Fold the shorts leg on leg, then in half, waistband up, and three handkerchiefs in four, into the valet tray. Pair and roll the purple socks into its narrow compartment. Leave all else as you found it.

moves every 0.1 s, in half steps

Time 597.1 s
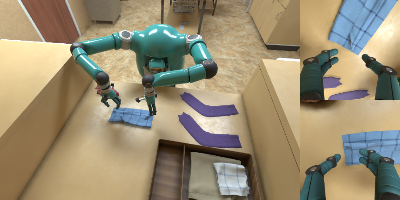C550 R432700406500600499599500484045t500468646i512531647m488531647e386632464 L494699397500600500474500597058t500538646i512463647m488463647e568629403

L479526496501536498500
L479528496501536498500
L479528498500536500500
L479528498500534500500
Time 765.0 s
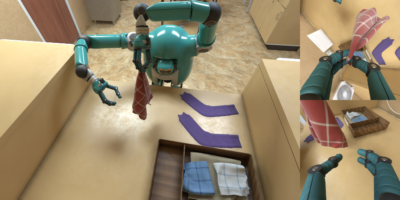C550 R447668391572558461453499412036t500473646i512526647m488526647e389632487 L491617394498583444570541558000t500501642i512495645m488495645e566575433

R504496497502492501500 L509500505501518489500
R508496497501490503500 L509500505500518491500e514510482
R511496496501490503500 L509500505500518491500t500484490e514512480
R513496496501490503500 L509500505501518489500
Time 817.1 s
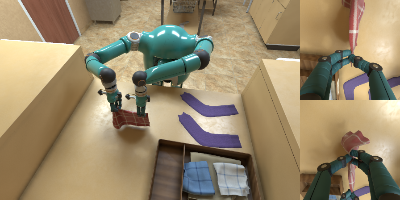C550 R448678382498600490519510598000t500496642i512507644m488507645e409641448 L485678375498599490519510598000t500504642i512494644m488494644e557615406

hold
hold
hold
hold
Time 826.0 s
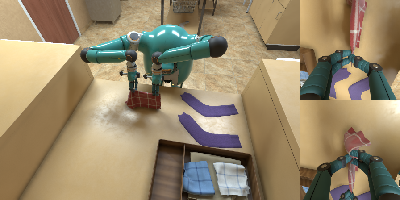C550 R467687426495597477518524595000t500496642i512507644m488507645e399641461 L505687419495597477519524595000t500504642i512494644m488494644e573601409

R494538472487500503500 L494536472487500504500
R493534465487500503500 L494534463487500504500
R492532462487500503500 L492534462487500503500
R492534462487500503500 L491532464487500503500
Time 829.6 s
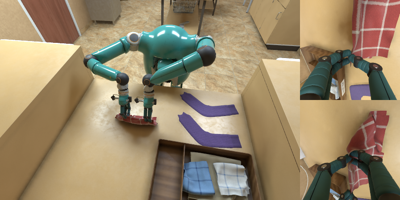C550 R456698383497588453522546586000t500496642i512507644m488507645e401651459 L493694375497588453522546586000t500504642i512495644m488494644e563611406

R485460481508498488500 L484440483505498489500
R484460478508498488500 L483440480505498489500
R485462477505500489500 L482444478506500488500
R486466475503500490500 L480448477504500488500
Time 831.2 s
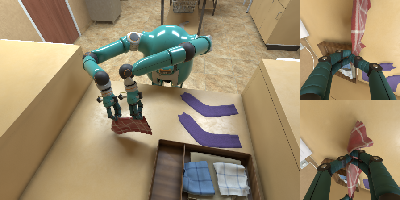C550 R448681368517589457530537588000t500496642i512507644m488507645e402645456 L482666361517589457530537588000t500504642i512495644m488494644e541611416

hold
hold
hold
hold
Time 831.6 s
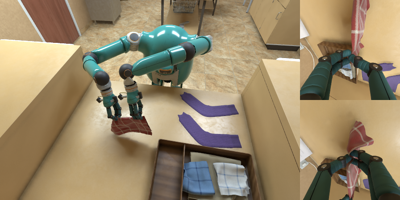C550 R448681368517589457530537588000t500496642i512507644m488507645e402645457 L482666361517589457530537588000t500504642i512495644m488494644e541611416

hold
hold
hold
hold
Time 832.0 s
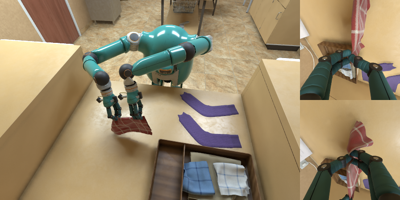C550 R448681368517589457530537588000t500496642i512507644m488507645e402645457 L482666361517589457530537588000t500504642i512495644m488494644e541611416

hold
hold
hold
hold
hold
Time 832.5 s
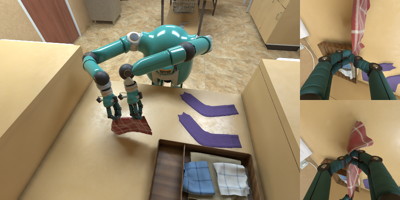C550 R448681368517589457530537588000t500496642i512507644m488507645e402645457 L482666361517589457530537588000t500504642i512495644m488494644e541611416

hold
R508506511 L508506511499500502500
R516512522499500502500 L517514520498500504500
R520514528498502504500 L523518525498500504500
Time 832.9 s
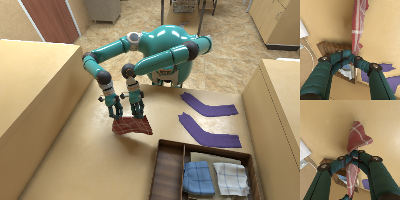C550 R450682371516589457529537588000t500496642i512507644m488507645e401645458 L485668364515589456529538588000t500504642i512495644m488494644e545609415

R521514529497502505500 L524520528498502504500
R521518529496500504500 L523522530496502504500
R521520529496500504500 L523524530496500504500e531478496
R520520531497502505500 L525528531497500505500
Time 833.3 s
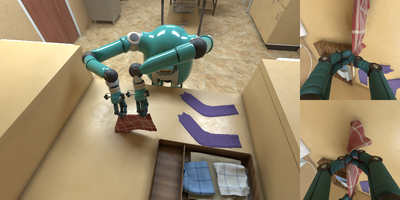C550 R455686377513588454529541587000t500496642i512507644m488507645e400646460 L490673370512588454529542586000t500504642i512495644m488494644e553604413

R521520533497502505500 L525528531497502505500
R522524531497502505500 L525532531497502505500
R522524531497500505500 L525534531496502507500
R522524531496500507500 L525536531496500507500
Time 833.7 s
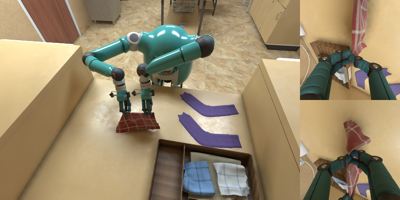C550 R459691384508587452528544585000t500496642i512507644m488507645e399648461 L495680377507587451528546585000t500504642i512495644m488494644e560602411

R522526531496502507500 L525536531496500507500
R522526531495502506500 L525538531496502507500
R522526531495500506500 L525538531496502507500
R522528531496500507500 L523540530497500505500
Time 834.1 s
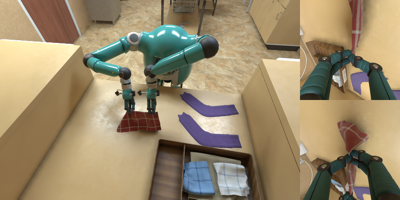C550 R464696391504586448526549583000t500496642i512507644m488507645e399651462 L500688383502586448526549583000t500504642i512495644m488494644e565602410

R520530531498500508500 L522540527499500506500
R520528528498500508500 L522542527498500508500
R520528526498502508500 L522542527498500508500
R520528526498502508500 L520542526498500508500e505510494
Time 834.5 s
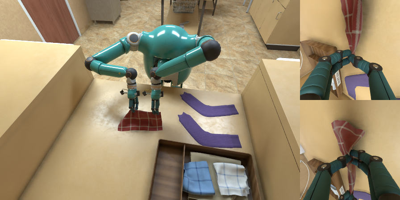C550 R468703397498585447524552582000t500496642i512507644m488507645e401655459 L505697389498585447523552582000t500504642i512495644m488494644e567604408

R518528527500500509500 L520542526498500508500
R518526527500500509500 L520540526499502506500
R520524528499500506500 L520538526499502506500
R520520526499500506500 L520530526499500506500
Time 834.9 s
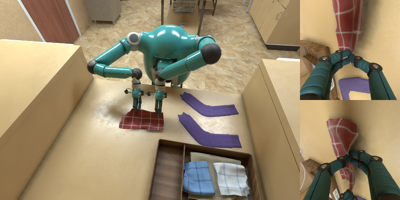C550 R472708403494584446521554582000t500496642i512507644m488507645e404660456 L509705395493584446521554582000t500505642i512495644m488494644e568608406

R520516526501500507500 L522528527501500507500
R520514528502500505500 L522524527502500505500
R521512529502500505500 L521522529503500504500m500513494
R520510528504500506500 L520520528503500504500
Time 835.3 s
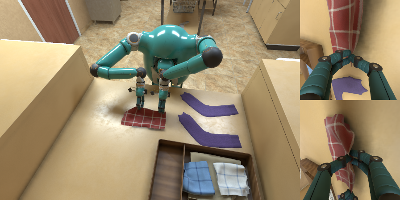C550 R477711409490584447518554582000t500496642i512507644m488507645e408663453 L514710401489584447519554582000t500505642i512495644m488494644e570612405

R519506525 L517518524503500504500
R510504516 L511510514t500484491
R504502506502500501500 L504502506
hold
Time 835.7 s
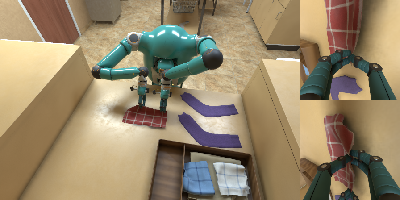C550 R478711412489585448518553583000t500496642i512507644m488507645e411665450 L516712404489585448518553583000t500504642i512495644m488494644e571614404

L500500500
hold
hold
R500504500t500509496i500492497m500492497
R499506502t500497501i500501500m500501500
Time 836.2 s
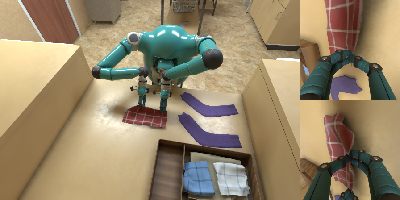C550 R478712412489585448517553583000t500495642i512507645m488507645e411665450 L516712403489585448518553583000t500504642i512495644m488494644e571613404

R499506502t500488504i500509502m500509502
Rt500486504i500510502m500510502
R500502500
R500502500t500496501
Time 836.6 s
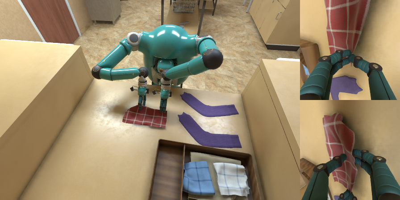C550 R478713412489585448517553583016t500482646i512516647m488516647e411665451 L516712403489585448518553583000t500504642i512495644m488494644e571613404

R492502503t500499500i500501500m500501500
R481502506501502503500 L500500500499500502500
R476500508503502504500
R474500507503502504500
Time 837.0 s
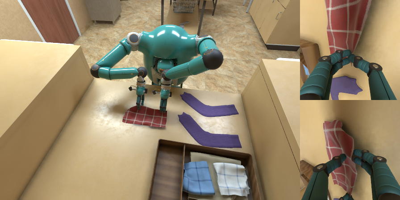C550 R475713413487585449517552584017t500482646i512516647m488517647e409665452 L516712403488584448518554583000t500504642i512495644m488494644e571614404

R474500507503500504500
R471502508504500504500
R471500508504502504500
R471500508503502504500
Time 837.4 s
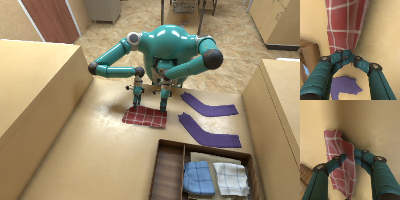C550 R469713415484586451517551585017t500482646i512516646m488517647e405662456 L516712403488584448518554583000t500504642i512495644m488494644e571614403

R469500509503502504500
R469500509504502504500
R466500510506502505500
R464500509506502505500
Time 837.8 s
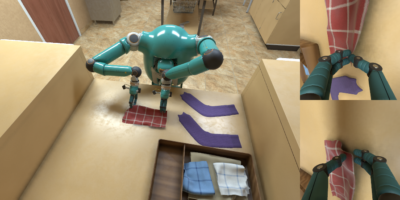C550 R461713417480587455516548586017t500482646i512516646m488517647e401659461 L516712403488584448518554583000t500504642i512495644m488494644e571614403

R463500511506502505500
R464500509506502505500
R467500508506502505500
R470500507505502507500
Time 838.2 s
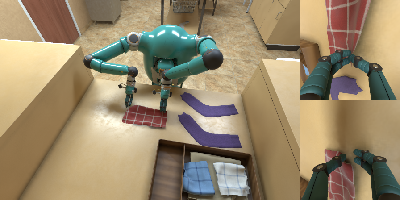C550 R454713419476588459515545588017t500482646i512516646m488517647e397655466 L516712403488584448518554583000t500504642i512495644m488494644e571614403

R477498506506502505500
R482496504507502504500
R486490502508504502500
R488482501511504501500
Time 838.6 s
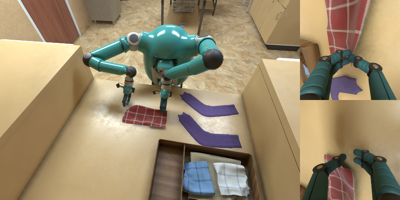C550 R450712420473590465516540590017t500482646i512516646m488517647e396653467 L516712403488584448518554583000t500504642i512495644m488494644e571614403

R489474499512504499500
R491468500512504499500
R495466502511504501500
R497470501509504500500
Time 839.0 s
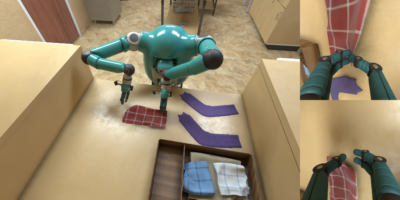C550 R448705420472592473519533593017t500482646i512516646m488516647e396648467 L516712403488584448518554583000t500504642i512495644m488494644e571614404

R500482500
hold
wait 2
R500500500 L501502503t500487493i500511495m500511495
L500504504t500496497i500503498m500504498
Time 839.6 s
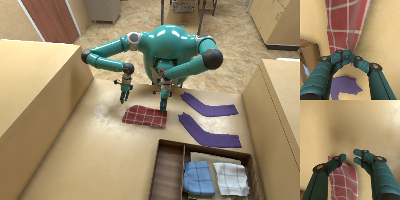C550 R448703420473593474520532593017t500482646i512516646m488516647e396646466 L516712404488584448518554583000t500504642i512495644m488494644e571614403

L500504504t500509502i500492501m500493501
L500504504t500510503i500491502m500492502
L502504505t500517503i500486502m500486502
L502504505503500499500t500508502i500493502m500493502
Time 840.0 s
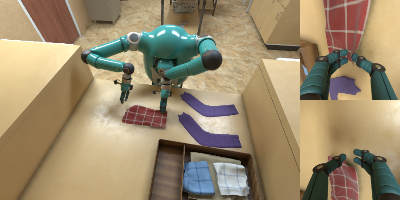C550 R448703420473593474520532593017t500482646i512516646m488516647e396646466 L516713405488584448518554583012t500515645i512486646m488486646e571615403

L504504511508500497500t500508501i500492501m500492501
L503504520515500497500t500504500m500495500e505490503
L504502522518500496500
L503498517520498497500
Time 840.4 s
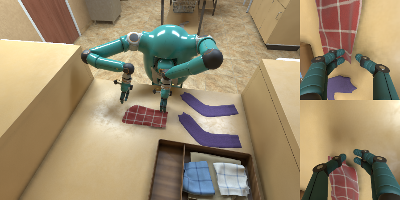C550 R448703420473593474520532593017t500482646i512516646m488516647e396646466 L517713408490589456519545587027t500523646i512479647m488479647e572613404

L502494510519496498500
L500486504513494500500
L497478505513492500500
L496472504513492500500
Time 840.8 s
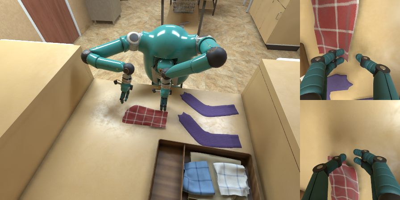C550 R448704420473593474520532593017t500482646i512516646m488516647e396646466 L517711410492594466515535593028t500523646i512478647m488478647e575611404

L496468503512494499500
L497468501511496501500
L498480499506496501500
hold
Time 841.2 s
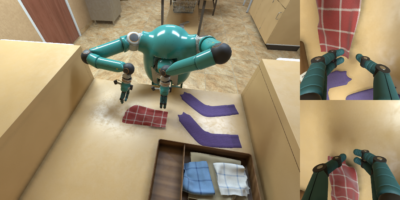C550 R448703420473593474520532593017t500482646i512516646m488516647e396646466 L516705411493596473512528595028t500523646i512478647m488478647e579607405

L499500502
hold
R498498499500502500500t500499500i500501500m500501500 L498498499500498500500t500501500i500499500m500499500
R491490500501510498500 L492492494504490502500
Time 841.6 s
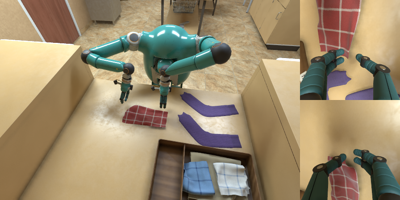C550 R448703420473593474520532593017t500482646i512516646m488517647e396646466 L516705411493596473511528595028t500523646i512478647m488478647e579607405

R484480501501518494500t500498500i500502500m500502500 L483484489505480503500t500502500i500498500m500498500
R478474500499522493500 L479478485507474504500t500502500
R476474499499524493500t500498500i500502500m500502500 L474478485506470505500t500503500i500497500m500497500e488490505
R476474499500524491500 L474478485508470506500
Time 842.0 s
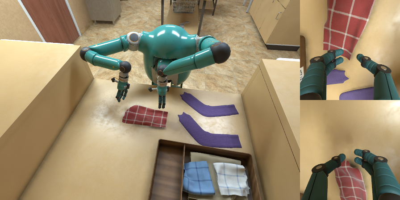C550 R444699420473594478535530588021t500480646i512518647m488518647e394643470 L512701408495597476493524597032t500526646i512476647m488476647e577606406

R477472497498526490500t500498500i500503500m500502500 L474480485508468506500t500503500i500497500m500497500
R474472498500526491500i500502500m500502500 L472482484508466506500
R473472495500526491500t500498500i500503500m500503500 L472482484508466506500t500503500i500497500m500497500
R471472494498528490500 L472484484509466505500
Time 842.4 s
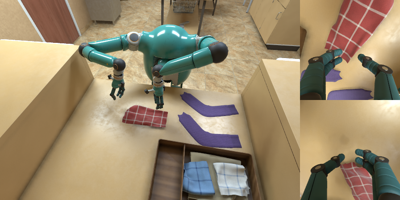C550 R438693420476596483554528580025t500478646i512521647m488521647e392638475 L506697405496598481468517593038t500529646i512473647m488473647e575606406

R471472494498530490500t500497500i500502500m500503500 L472488484509466505500t500503500i500497499m500497500
R471474494500530491500i500502500 L472492484508464506500
R470476494499528493500t500497500i500502500m500502500 L472496484508464506500m500498500
R470476494499528493500i500502500 L472500484507464504500
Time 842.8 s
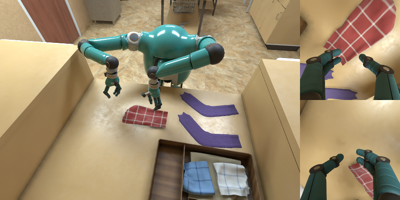C550 R432687419479597487571524566031t500475646i512523647m488524647e391635479 L500695402497599487444509582044t500531646i512470646m488470647e571608406

R469476491499528493500t500498500i500503500m500502500 L472500484506464501500t500501500i500499500m500499500e471504503
R470476489499528493500i500502500 L473500486506464501500
R468478488498528495500t500498500i500502500m500503500 L473500486505464503500t500501500i500498500m500499500
R468478488498528495500 L474502485505464503500t500501500
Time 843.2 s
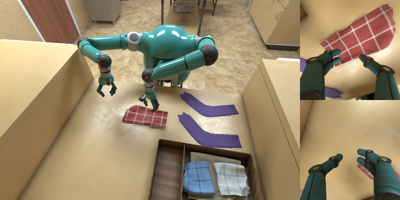C550 R425682417482598490585520549035t500473646i512526647m488526647e391633481 L494695398499600491424505565045t500532646i512469646m488469647e565610406

R471480487498526495500t500498500i500502500m500503500 L476504486506466501500t500501500m500499500
R470482485498526495500i500502500 L477504488506466501500m500499500
R470482485498526495500t500498500i500503500 L477504488505466503500t500501500i500499500m500499500
R471484486498524495500i500502500 L480504487505468503500m500499500
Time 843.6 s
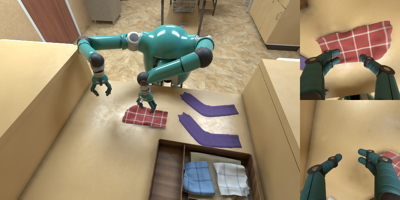C550 R419678414485599492594517531040t500471646i512528647m488528647e391632482 L489696396500600495410502543047t500533646i512468646m488468647e560613407

R472486484498524495500t500498500i500502500m500502500 L480506490506470501500t500501500m500499500
R474486485498522495500 L480506490506472501500
R476488486497518496500 L482508491504476502500
R486492493499512497500 L489504495502486501500
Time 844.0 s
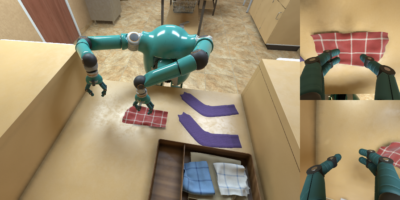C550 R413675411488599493598513515043t500469646i512530647m488530647e391632482 L485697394500600499403500524049t500534646i512468646m488468647e555616407

hold
R500500500 L500500500500498500500
hold
hold
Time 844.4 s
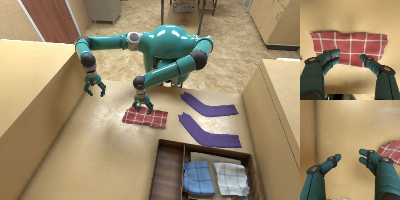C550 R412675410488599493598513513043t500469646i512530647m488530647e391632481 L484697394500600500402500521049t500534646i512468646m488468647e555616407

L501522503
L503544508
L503558508
L500560504e490524497
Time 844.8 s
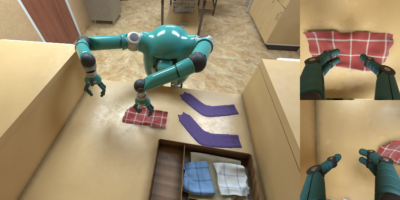C550 R412675410488599494598513513043t500469646i512530647m488530647e391632481 L484703395500600500402500521049t500534646i512468646m488468647e554620406

L498560504
L501552503
L502530501
L500512500
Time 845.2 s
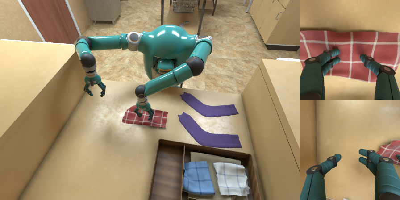C550 R412675410488599493598513513043t500469646i512530647m488530647e391632481 L484715395500600500402500521049t500534646i512468646m488468647e552625406

hold
hold
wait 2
L500502500
L500508500
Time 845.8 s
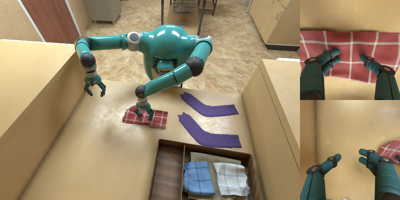C550 R412675410488599493598513513043t500469646i512530647m488530647e391632481 L484716395500600500402500521049t500534646i512468646m488468647e552625406

L500510500
L500510500
L500510500
L500512500
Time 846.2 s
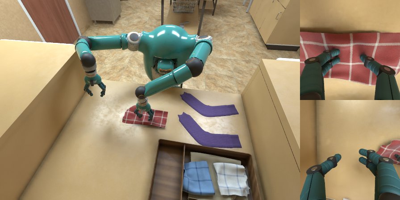C550 R413675410488599493598513513043t500469646i512530647m488530647e391632481 L484717395500600500402500521049t500534646i512468646m488467646e552626406

hold
Lt500501500i500499501
hold
L500510500m500499501
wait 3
L500508500501500498500
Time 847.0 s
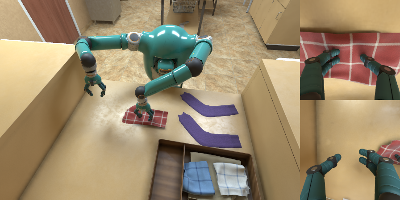C550 R413675410488599494598513513043t500469646i512530647m488530647e391632481 L484717395500600499402500521049t500534645i512467646m488467646e551626406

hold
L500508500501500498500t500502500
Lt500501500m500500501
Lt500495499i500504499m500504499
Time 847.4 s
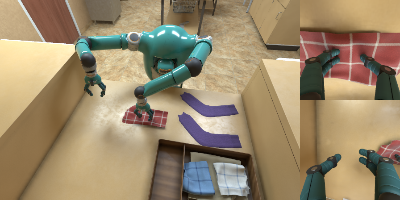C550 R413675410488599493598513513043t500469646i512530647m488530647e391632481 L484717395501600500402502521049t500534645i512467647m488467647e551627406

Lt500489498i500509498m500509498
Lt500481496i500515497m500515497
L502508501t500478493i500518496m500518496
L502508501501500498500t500482495i500515497m500515497
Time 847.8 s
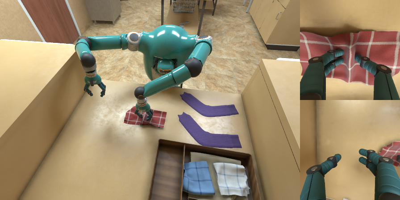C550 R412675410488599493598513513043t500469646i512530647m488530647e391632481 L484718395502600500402502521019t500516641i512480644m488480644e551627406

L500506500t500493499i500508499m500508499
L500506500t500501503i500502501m500502501
L500508500498500499500t500504504i500499502m500499502
Lt500506503i500496502m500497502
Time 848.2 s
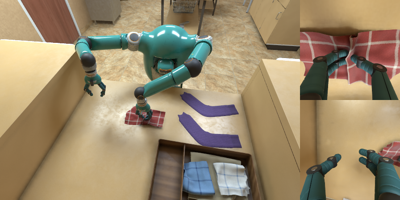C550 R413674410488599493598513513043t500469646i512530647m488530647e391632481 L484718395502600499402502521005t500510641i512488643m488487643e550627406

Lt500510504i500493503m500494503
L500510500501500498500t500512504i500492503m500492503
Lt500510504m500494503
Lt500510504i500494503m500494503
